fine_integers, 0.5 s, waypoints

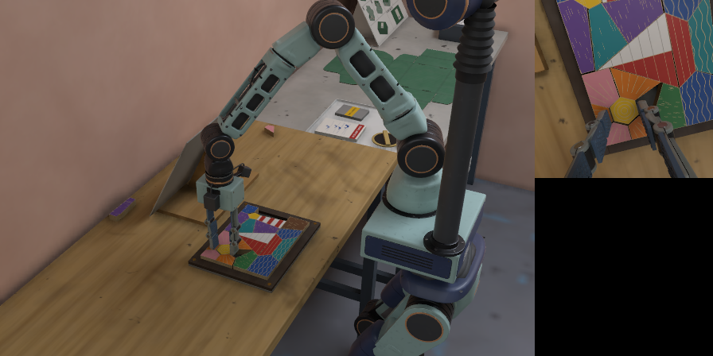R 416 245 46, -1 -1 -100, -100 -1 1, 43. Base. Camera -299 1390 1086, 39 -75 -54, -89 -46 -1
41646,24502,4603,22211,-22052,33,4252,0,0,0

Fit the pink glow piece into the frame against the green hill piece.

40554,17113,7963,20048,-24088,-66,4549,19,16,0
